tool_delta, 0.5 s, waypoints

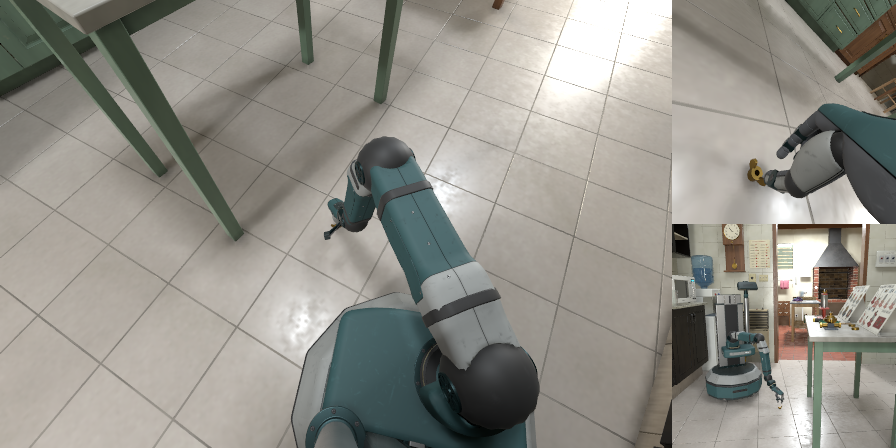R 2 974 536, 2 100 5, -37 -4 93, 10, tips 15 29 124, 15 64 125, 6 43 74. Base. Head 12 62. Camera 1041, 0 88 47, 100 0 0

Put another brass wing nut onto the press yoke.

R496501501503513520501t500499500i500500500m500500500 B500500500 E500500
